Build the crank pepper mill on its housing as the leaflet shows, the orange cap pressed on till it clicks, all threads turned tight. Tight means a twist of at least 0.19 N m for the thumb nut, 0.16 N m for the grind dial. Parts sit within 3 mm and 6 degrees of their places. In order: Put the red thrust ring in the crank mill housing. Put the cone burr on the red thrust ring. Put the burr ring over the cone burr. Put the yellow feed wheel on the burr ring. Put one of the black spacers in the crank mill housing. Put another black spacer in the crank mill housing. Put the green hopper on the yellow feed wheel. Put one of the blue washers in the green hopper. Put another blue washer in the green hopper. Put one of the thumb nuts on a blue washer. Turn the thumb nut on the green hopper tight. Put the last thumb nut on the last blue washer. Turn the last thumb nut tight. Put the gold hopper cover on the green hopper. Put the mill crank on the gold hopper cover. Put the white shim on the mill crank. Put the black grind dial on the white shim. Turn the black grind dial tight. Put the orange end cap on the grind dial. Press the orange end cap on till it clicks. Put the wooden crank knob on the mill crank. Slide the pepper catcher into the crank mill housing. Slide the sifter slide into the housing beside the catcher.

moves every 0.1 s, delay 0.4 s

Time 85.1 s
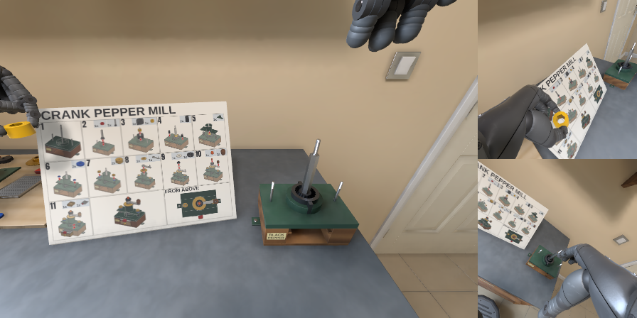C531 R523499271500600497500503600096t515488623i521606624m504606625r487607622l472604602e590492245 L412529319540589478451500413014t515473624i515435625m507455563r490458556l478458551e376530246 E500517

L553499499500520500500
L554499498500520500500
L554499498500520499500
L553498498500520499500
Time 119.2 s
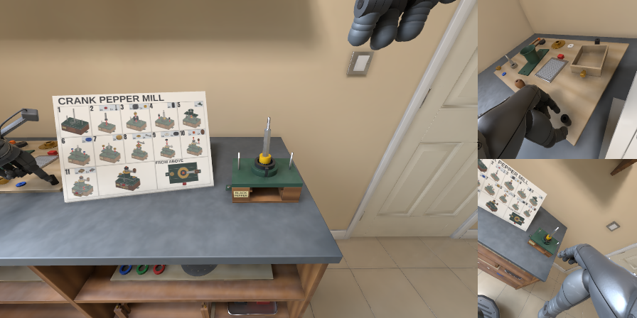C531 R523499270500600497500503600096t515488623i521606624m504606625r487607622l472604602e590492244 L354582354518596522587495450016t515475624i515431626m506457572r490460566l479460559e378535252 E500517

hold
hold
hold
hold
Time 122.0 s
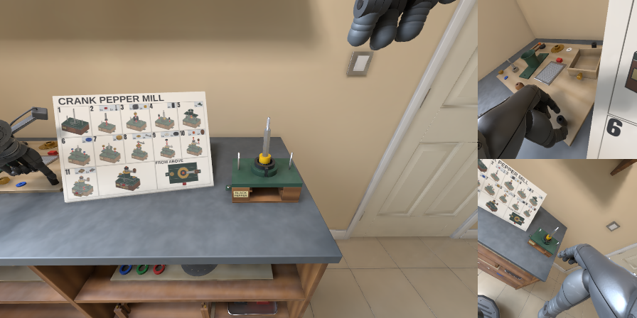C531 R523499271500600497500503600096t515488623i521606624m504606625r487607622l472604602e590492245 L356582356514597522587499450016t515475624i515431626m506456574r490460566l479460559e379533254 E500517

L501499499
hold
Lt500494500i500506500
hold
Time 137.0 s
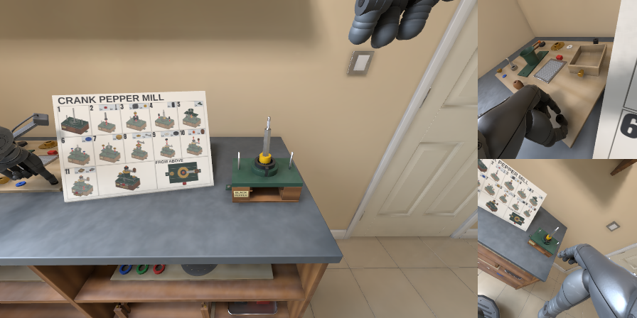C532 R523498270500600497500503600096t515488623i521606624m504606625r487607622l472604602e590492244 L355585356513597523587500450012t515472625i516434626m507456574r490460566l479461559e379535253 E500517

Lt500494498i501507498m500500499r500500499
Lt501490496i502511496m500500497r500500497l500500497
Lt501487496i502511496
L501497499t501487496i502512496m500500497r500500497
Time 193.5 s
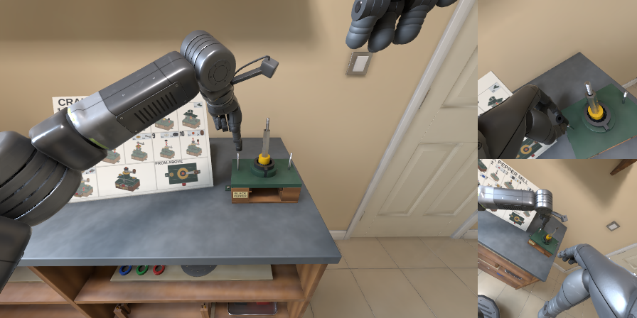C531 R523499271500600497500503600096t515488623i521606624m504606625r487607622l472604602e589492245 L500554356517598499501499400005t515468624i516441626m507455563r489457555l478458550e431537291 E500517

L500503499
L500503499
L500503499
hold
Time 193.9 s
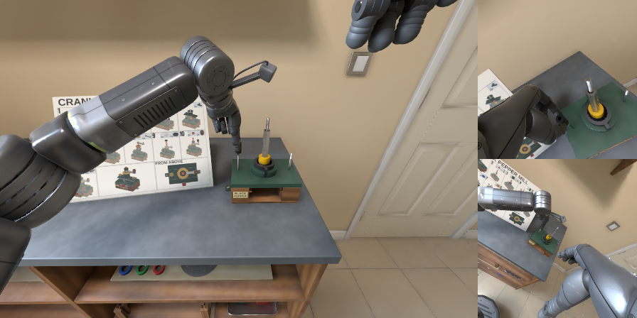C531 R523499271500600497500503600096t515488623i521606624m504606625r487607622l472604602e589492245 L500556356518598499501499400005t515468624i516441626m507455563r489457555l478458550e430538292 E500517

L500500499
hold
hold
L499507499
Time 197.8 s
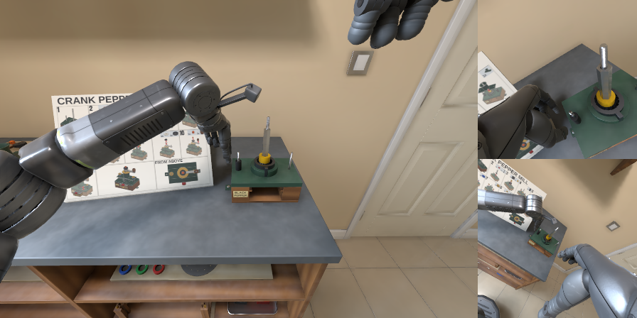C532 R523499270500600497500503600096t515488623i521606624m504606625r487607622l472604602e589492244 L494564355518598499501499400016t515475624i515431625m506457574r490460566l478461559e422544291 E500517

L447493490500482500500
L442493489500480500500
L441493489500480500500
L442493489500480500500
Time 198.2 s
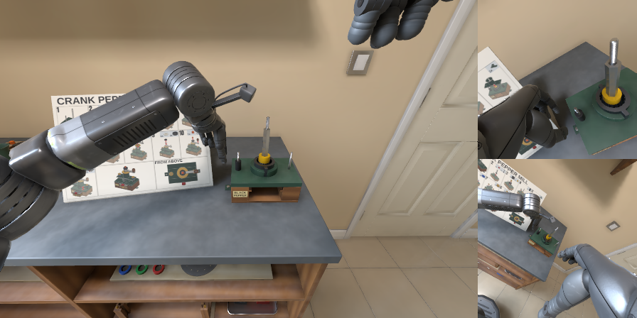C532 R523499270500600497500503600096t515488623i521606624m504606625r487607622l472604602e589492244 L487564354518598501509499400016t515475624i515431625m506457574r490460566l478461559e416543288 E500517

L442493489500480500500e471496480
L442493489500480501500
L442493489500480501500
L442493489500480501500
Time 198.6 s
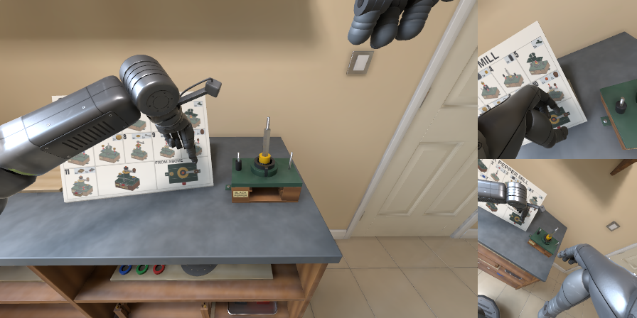C532 R523499270500600497500503600096t515488623i521606624m504606625r487607622l472604602e589492244 L467562351517598505532499405016t515475624i515431625m506457574r490460566l478461559e405543284 E500517

L442493489500480500500
L443493489500480500500
L442493489499480500500e482497480
L443493490499480501500
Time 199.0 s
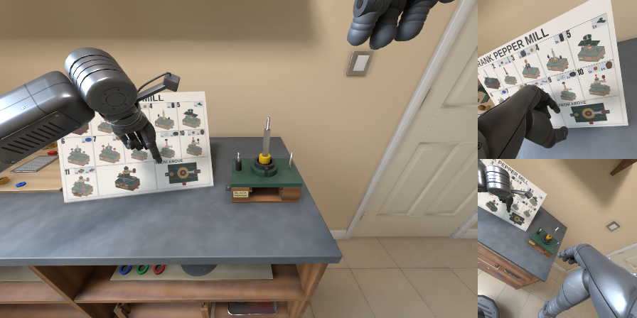C531 R523499270500600497500503600096t515488623i521606624m504606625r487607622l472604602e589492245 L441560347515598510559500419016t515475624i515431625m506457574r490460566l478461559e392543274 E500517

L443492490500480501500
L443493489500480501500
L443493489500480501500
L444493489500480501500
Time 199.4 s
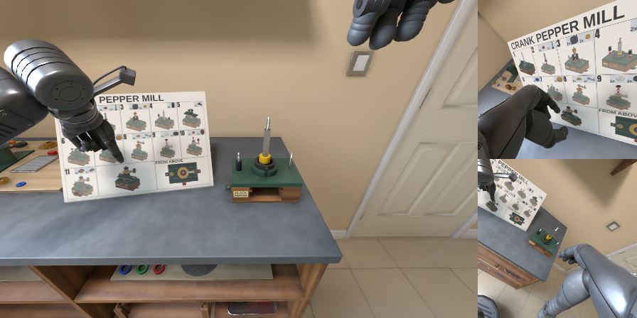C531 R523499271500600497500503600096t515488623i521606624m504606625r487607622l472604602e590492245 L418557343512598514579499439016t515475624i515431625m506457574r490460566l478461559e384543266 E500517

L447493490500481501500
L456494492500484500500e495498493
L467495493500488501500e497497495
L483496496e498498497
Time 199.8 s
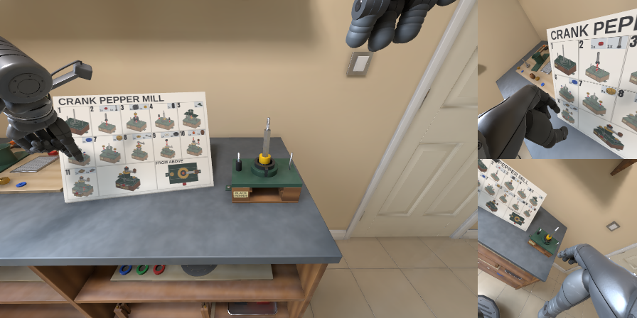C531 R523499271500600497500503600096t515488623i521606624m504606625r487607622l472604602e590492245 L394555339507598516593500462016t515475624i515431625m506457574r490460566l478461559e380544260 E500517

L495497498500498501500e499499499
hold
hold
L501499499
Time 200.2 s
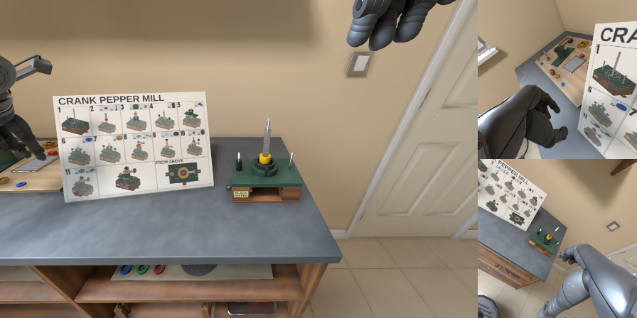C531 R523499271500600497500503600096t515488623i521606624m504606625r487607622l472604602e590492245 L379554337504598517598499481016t515475624i515431625m506457574r490460566l478461559e379543258 E500517

hold
hold
L502498499
L503498499
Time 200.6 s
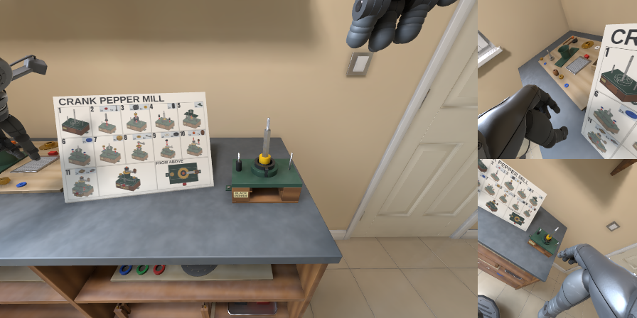C531 R523499271500600497500503600096t515488623i521606624m504606625r487607622l472604602e590492245 L377553337503599517598500482016t515475624i515431625m506457574r490460566l478461559e378543258 E500517

hold
hold
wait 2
B501505497
B503513493
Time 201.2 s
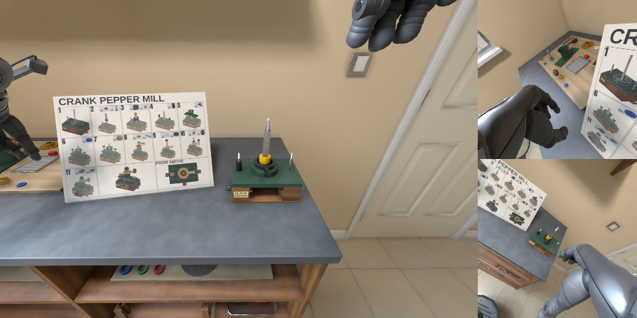C531 R523499271500600497500503600096t515488623i521606624m504606625r487607622l472604602e590492245 L377553337503599517598500482016t515475624i515431625m506457574r490460566l478461559e378543258 E500517

B505523487
B507532483
B508541478
B510549474
B512555470
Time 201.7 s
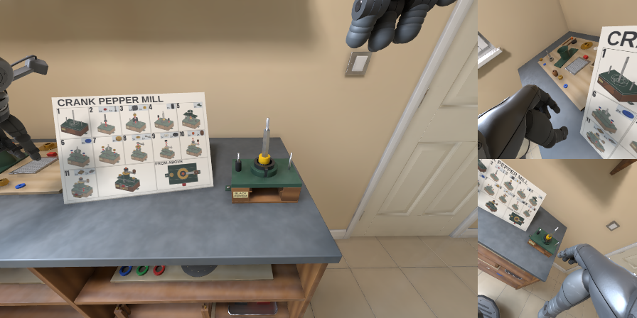C531 R523499271499600497500503600096t515488623i521606624m504606625r487607622l472604602e589492245 L377553337503599517598500482016t515475624i515431625m506457574r490460566l478461559e377543258 E500517

L499499499 B514559467
B515564465
B515565464
B515566464
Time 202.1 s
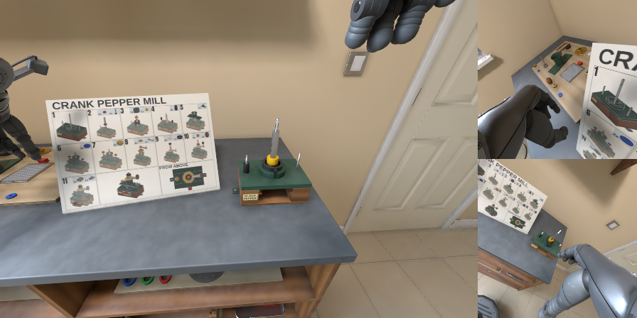C531 R523499271500600497500503600096t515488623i521606624m504606625r487607622l472604602e587492245 L377553337503599517598500482016t515475624i515431625m506457574r490460566l478461559e376543260 E500517

B514565464
B514563465
B513559467
B512554470
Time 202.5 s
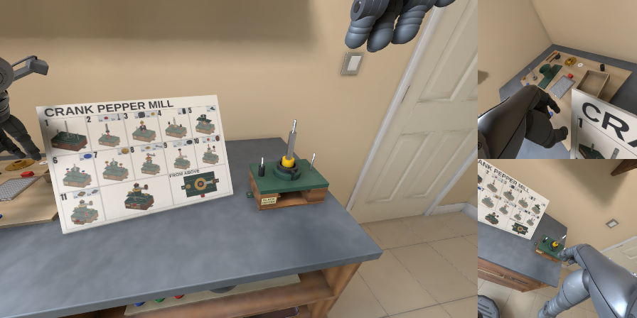C531 R523499271500600497500503600096t515488623i521606624m504606625r487607622l472604602e587492245 L377554337503599517598500482016t515475624i515431625m506457574r490460566l478461559e376543260 E500517

B511549474
B509541478
B507532483
B505523487
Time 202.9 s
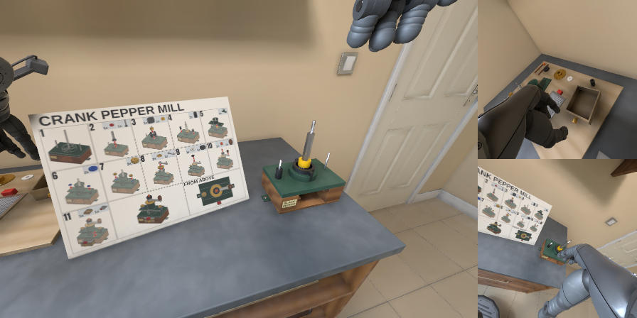C531 R523499271500600497500503600096t515488623i521606624m504606625r487607622l472604602e591492245 L378554337503599517598500482016t515475624i515431625m506457574r490460566l478461559e379543258 E500517

B503514492
hold
hold
hold
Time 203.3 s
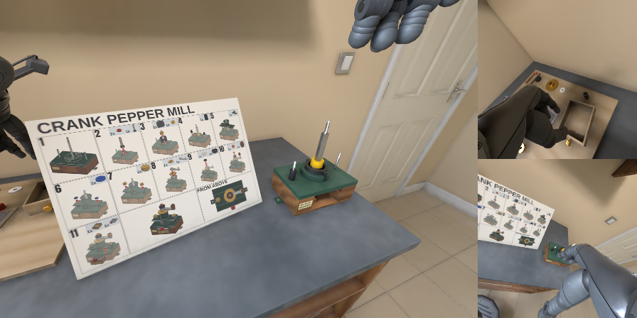C531 R524499271500600497500503600096t515488623i521606624m504606625r487607622l472604602e591492244 L378554337503599517598500482016t515475624i515431625m506457574r490460566l478461559e380543258 E500517

hold
hold
hold
hold
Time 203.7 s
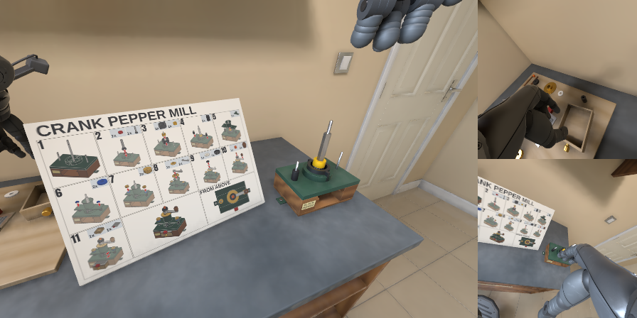C531 R524499271500600497500503600096t515488623i521606624m504606625r487607622l472604602e590492245 L378553337503599517598500482016t515475624i515431625m506457574r490460566l478461559e379543258 E500517

hold
L497504506
L492512514
L487521522
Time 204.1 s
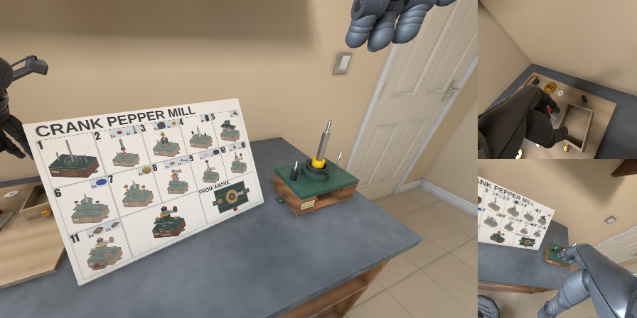C531 R523499271500600497500503600096t515488623i521606624m504606625r487607622l472604602e590492245 L377554337503599517598500482016t515475624i515431625m506457574r490460566l478461559e379543258 E500517

L484526527
L482528531
L481529531
L482528530
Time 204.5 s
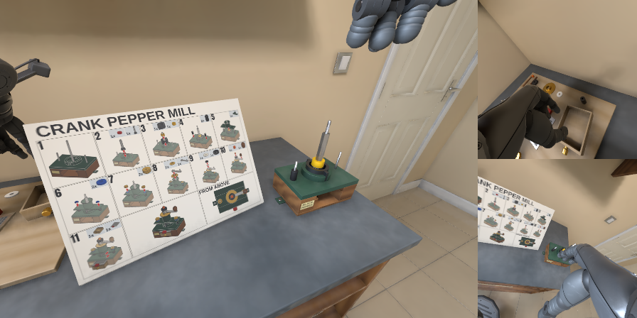C531 R523499271500600497500503600096t515488623i521606624m504606625r487607622l472604602e590492245 L375556339503599517598500482016t515475624i515431625m506457574r490460566l478461559e379544259 E500517

L483527528
L489523520501499500500
L495518511
L499510503
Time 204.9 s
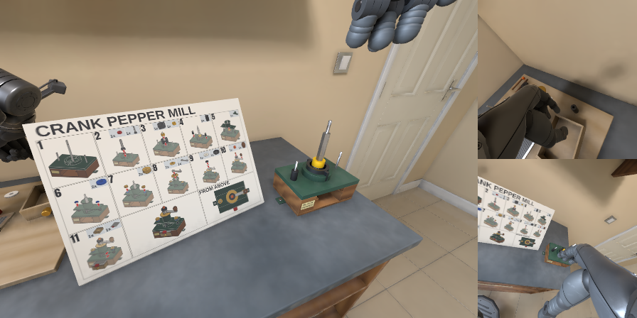C531 R523499271500600497500503600096t515488623i521606624m504606625r487607622l472604602e590492245 L369567351503599516598500482016t515475624i515431625m506457574r490460566l478461559e382547265 E500517

hold
hold
L501498499
hold
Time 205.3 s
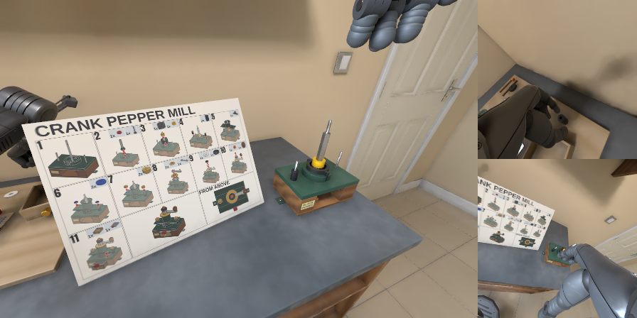C531 R523499271500600497500503600096t515488623i521606624m504606625r487607622l472604602e590492244 L363578360504599517599499483016t515475624i515431625m506457574r490460566l478461559e387551270 E500517

L497503498
L491509495500500501500e494502493
L489514494
L493515496
L498512498
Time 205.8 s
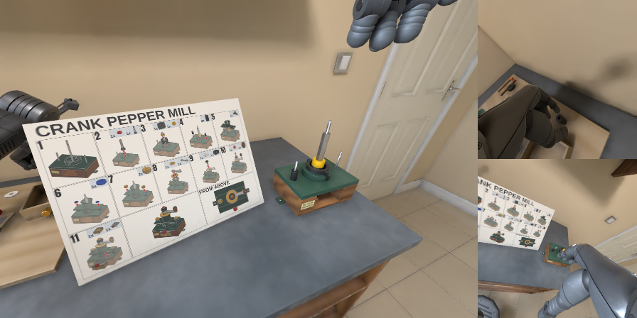C531 R523499271500600497500503600096t515488623i521606624m504606625r487607622l472604602e590492245 L363578360503598517599500483016t515475624i515431625m506457574r490460566l478461559e386551270 E500517

hold
hold
hold
hold
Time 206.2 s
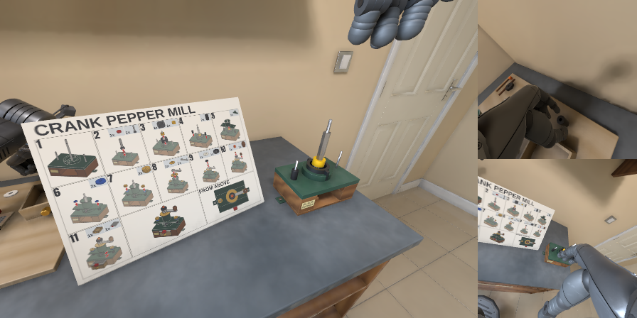C532 R523498270500600497500503600096t515488623i521606624m504606625r487607622l472604602e590492244 L360583358503599517599500483016t515475624i515431625m506457574r490460566l478461559e384552268 E500517

Lt500497500i500501500
Lt500495500i500504500
Lt500495500
Lt500496500i500504500
Lt500496500i500504500
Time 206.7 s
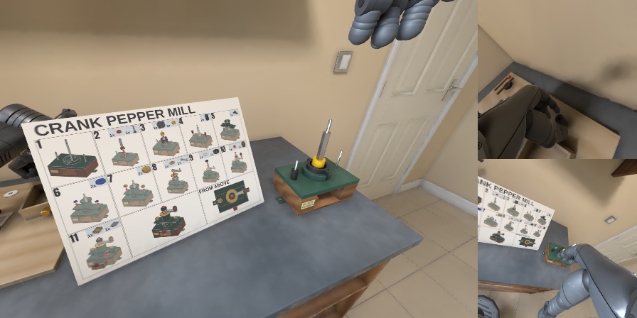C532 R523498270500600497500503600096t515488623i521606624m504606625r487607622l472604602e590492244 L360585358503599517599500483016t515475624i515431625m506457574r490460566l478461559e384553267 E500517

Lt500496500i500504500
Lt500496500i500504500
Lt500496500i500504500
Lt500498499i500502499
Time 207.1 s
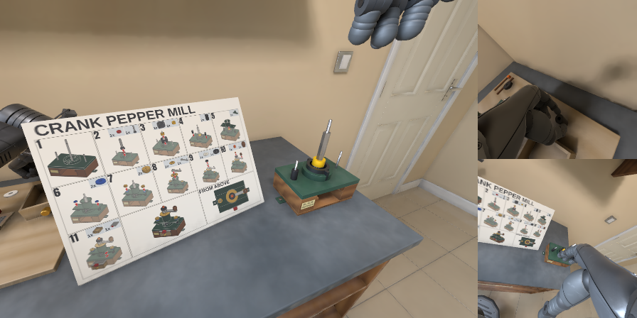C532 R523498270500600497500503600096t515488623i521606624m504606625r487607622l472604602e590492244 L360585358503599517599500483008t515469624i516436625m506457574r490460566l478461559e384553267 E500517

Lt500493498i501506498m500500498r500500498l500499499
Lt501489496i502510496m500500497r500500497l501500497
Ll501499497
R501499499 L501497499t501489497i501510497m500500497r500500497
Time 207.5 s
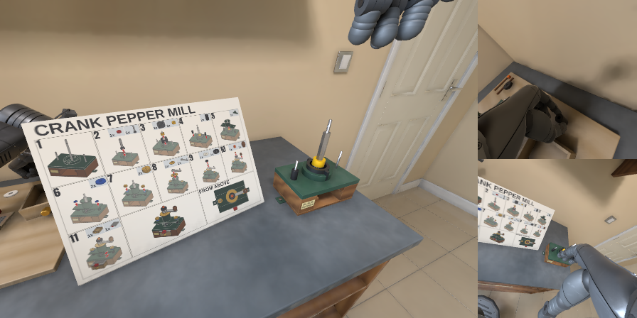C532 R523498270500600497500503600096t515488623i521606624m504606625r487607622l472604602e590492244 L360585358503599517599500483005t515467625i515438626m506457574r490460566l478461559e384553268 E500517

L501492499m500500497r500500497l501499498
L503484499501501500500m500500497l500500498
L510473498500502500500m500500497r500500497l500500498
L519464498500504500500
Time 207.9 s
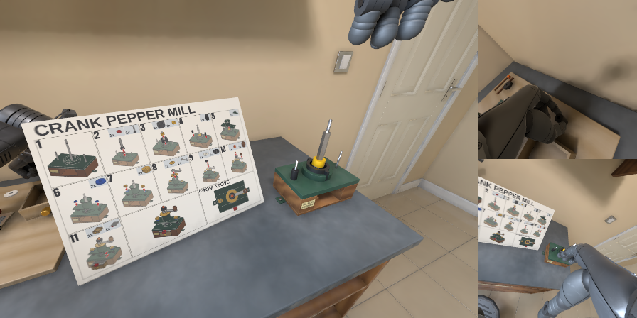C532 R523498270500600497500503600096t515488623i521606624m504606625r487607622l472604602e590492244 L360585358503599517599500483003t515466624i516439625m506457571r490460563l479461557e384553268 E500517

L530457498500507500500m500500497r500499497l500499498
L536455497500508501500
L540453497500509501500m500500497r500499498l500499498e509478504
L540453498500509500500
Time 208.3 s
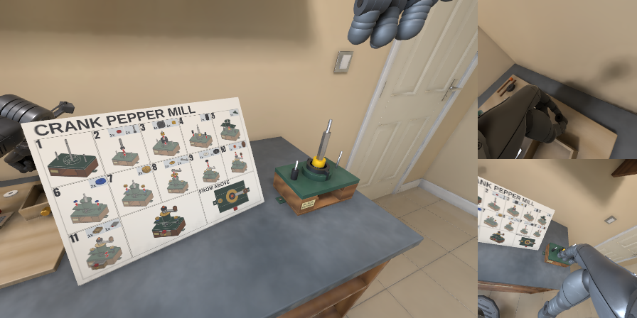C532 R523498270500600497500503600096t515488623i521606624m504606625r487607622l472604602e590492244 L362578358503599517598500481003t515465624i515439625m507456568r490460560l479460554e384551268 E500517

L539453497500509499500
L540454497500509500500m500499498r500499499l500499499
L540453497500509500500
L540453497500509500500
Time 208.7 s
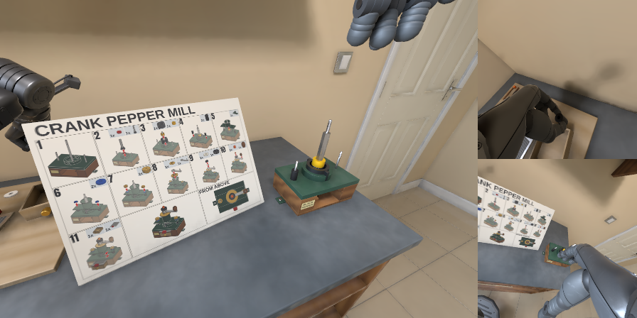C531 R523499271500600497500503600096t515488623i521606624m504606625r487607622l472604602e590492245 L376561358504599517596501471003t515465624i515439625m507456565r490459557l478459552e387545269 E500517

L539453497500508500500r500499499
R501499498 L539454497500508500500e527472507
L539454497500509500500e530470507
L537457497500508500500e531472505
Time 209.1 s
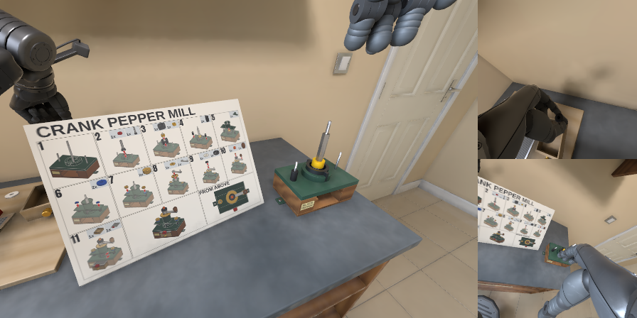C531 R523499271500600497500503600096t515488623i521606624m504606625r487607622l472604602e590492245 L391543357506598516591501459004t515465624i515439625m507455562r490458556l478458551e393537272 E500517

L532463497500507500500
L523473498500505500500
L513484498
L505493499
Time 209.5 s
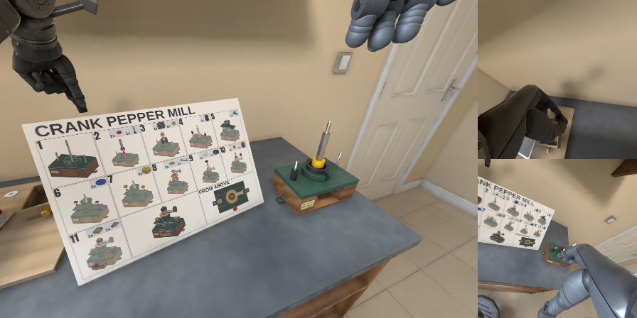C531 R523499271500600497500503600096t515488623i521606624m504606625r487607622l472604602e589492245 L408523356509599515585501448004t515465624i515439625m507455562r490457556l478458551e406523275 E500517

L500498499501500500500
L500499499
hold
hold
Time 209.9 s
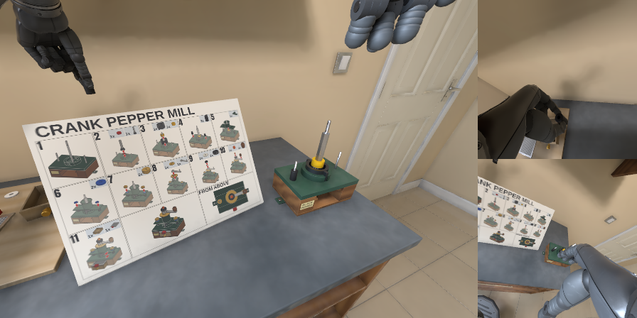C531 R523499271500600497500503600096t515488623i521606624m504606625r487607622l472604602e589492245 L414516356509599514583500444004t515465624i515439625m507455562r490457556l478458551e412518276 E500517

B500499500
B500494502
B500488503
B500481505
B500475506
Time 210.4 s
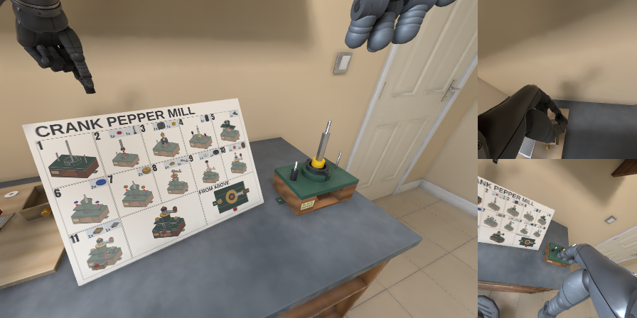C531 R523499271500600497500503600096t515488623i521606624m504606625r487607622l472604602e589492245 L414516356509598515583501444004t515465624i515439625m507455562r490457556l478458551e412518276 E500517

B500468509
B500462510
B501456512
B501452513
